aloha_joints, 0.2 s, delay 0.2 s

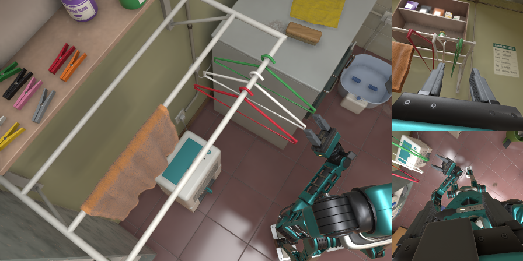R joints 160 -3 -107 54 -20 115 -117, 281 39 1434, 0 0 -100, 0 -100 0, 94. L joints -1 11 -50 106 51 90 81, 345 146 1078, 50 50 71, 71 -71 0, 50. Torso joints 250. Camera 24 530 2088, 35 -1 -94, -19 -98 -7
[-0.024, 0.200, -0.873, 1.856, 0.891, 1.567, 1.406, 0.54, 2.795, -0.059, -1.872, 0.943, -0.347, 2.009, -2.039, 1.00, 0.250]

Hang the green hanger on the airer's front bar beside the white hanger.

[-0.026, 0.200, -0.874, 1.849, 0.888, 1.573, 1.413, 1.00, 2.795, -0.060, -1.872, 0.943, -0.347, 2.009, -2.039, 1.00, 0.250]
